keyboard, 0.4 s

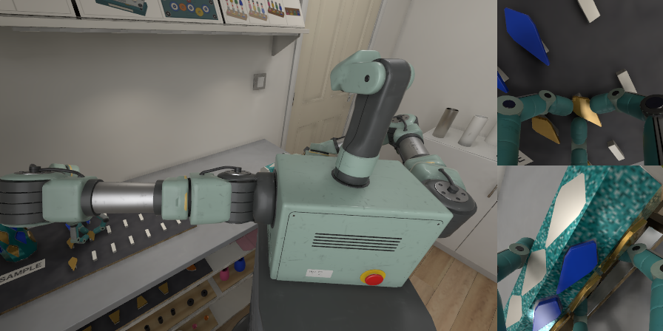R 207 603 907, -40 76 52, 46 65 -60, 90, tips 0 -62 146, 42 25 147, -42 25 147. L -509 641 523, 0 100 -1, 83 0 56, 20, tips 0 20 133, 14 -9 133, -14 -9 132. Base. Camera 659, 3 54 84, 100 -5 0

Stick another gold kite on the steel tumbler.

R> x15 thumb 0 -5 0 index 2 6 0 middle -2 5 0 L> d5 r11 w2 x15 thumb 0 -1 -1 index 0 4 0 middle -1 3 -1
